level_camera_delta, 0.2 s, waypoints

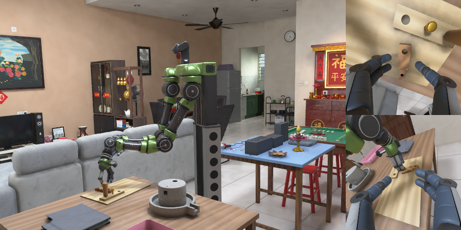R -412 515 2060, -18 37 -91, -88 36 32, 50, tips 0 -34 146, 12 33 147, -12 33 147. L -431 628 1856, 2 100 4, -39 4 -92, 49, tips 0 34 146, 12 -33 147, -12 -33 147. Base. Camera 1502, 0 12 99, 100 3 0

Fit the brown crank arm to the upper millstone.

R500500500500500500501t500500500i500500500m500500500 L500527499500500500491t500495500i500505500m500505500 B500500500
